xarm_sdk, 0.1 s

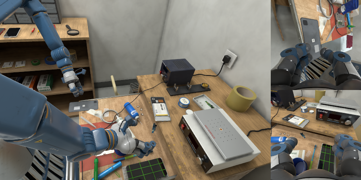R 587 -194 179, 88 22 -42, 24 -97 0, 85, tips 0 -55 116, 15 53 117, -16 53 117. L 356 199 66, 27 -64 -72, -13 -76 63, 18, tips 0 21 116, 15 -20 117, -15 -20 117. Camera 450 -478 660, 25 71 -66, 96 -26 8
right.set_servo_cartesian([587.3, -194.0, 178.8, 179.5, -64.9, 14.6])
right.set_gripper_position(634)
right.move_thumb(0.0, -54.8, 115.8)
right.move_index(15.3, 53.1, 117.1)
right.move_middle(-15.5, 53.4, 117.3)
left.set_servo_cartesian([356.3, 198.8, 65.8, 138.6, -16.7, 4.4])
left.set_gripper_position(136)
left.move_thumb(0.0, 21.2, 115.9)
left.move_index(15.2, -19.9, 117.5)
left.move_middle(-15.1, -19.6, 117.5)

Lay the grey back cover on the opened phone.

right.set_servo_cartesian([587.4, -194.1, 178.7, 179.5, -64.9, 14.6])
right.set_gripper_position(635)
right.move_thumb(0.0, -54.9, 115.7)
right.move_index(15.3, 53.3, 117.1)
right.move_middle(-15.4, 53.4, 117.3)
left.set_servo_cartesian([346.9, 213.8, 57.4, 129.6, -12.6, 5.2])
left.set_gripper_position(138)
left.move_thumb(0.0, 20.8, 115.3)
left.move_index(15.2, -19.9, 117.0)
left.move_middle(-15.9, -19.5, 117.1)
